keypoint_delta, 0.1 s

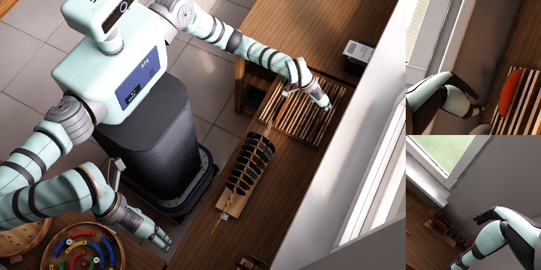R -168 812 141, 0 100 0, 82 0 -58, 81, tips 13 -10 103, 18 89 104, 3 90 105. L 345 1220 640, 31 94 14, -68 11 73, 5, tips 13 -27 105, 13 -52 106, 5 -37 62. Base. Camera 2091, -6 91 41, 100 7 0

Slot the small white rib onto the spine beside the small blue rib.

R500500500500500500500500500 L540509526490500508502498508t500501500i499499500m500500500 B500500500
